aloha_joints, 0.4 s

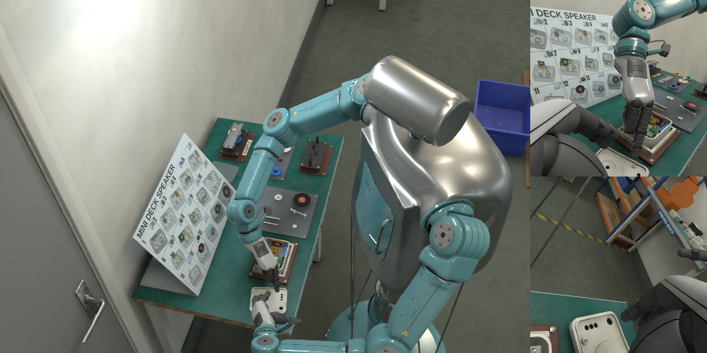R joints 55 29 -82 79 95 -54 -71, 402 -67 875, 3 2 -100, -28 96 1, 67, tips 15 -10 124, 15 101 125, 6 44 75. L joints 37 22 -37 67 94 -82 -28, 398 85 938, -64 -37 -67, -50 86 0, 96, tips 15 12 123, 21 -106 124, 4 -106 125. Torso joints 428. Base. Camera 556 856 2367, -12 -65 -75, -97 25 -6
[0.639, 0.388, -0.653, 1.163, 1.638, -1.423, -0.495, 1.00, 0.015, 0.012, 0.123, 0.021, -0.106, 0.124, 0.004, -0.106, 0.125, 0.965, 0.506, -1.438, 1.386, 1.667, -0.934, -1.241, 0.70, 0.015, -0.010, 0.124, 0.015, 0.101, 0.125, 0.006, 0.044, 0.075, 0.428, 0.000, 0.000, 0.000]

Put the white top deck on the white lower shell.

[0.639, 0.390, -0.653, 1.168, 1.639, -1.423, -0.491, 1.00, 0.015, 0.012, 0.123, 0.021, -0.106, 0.124, 0.004, -0.106, 0.125, 0.987, 0.440, -1.464, 1.295, 1.691, -0.899, -0.980, 0.70, 0.015, -0.010, 0.124, 0.015, 0.103, 0.125, 0.006, 0.044, 0.075, 0.427, 0.000, 0.000, 0.000]
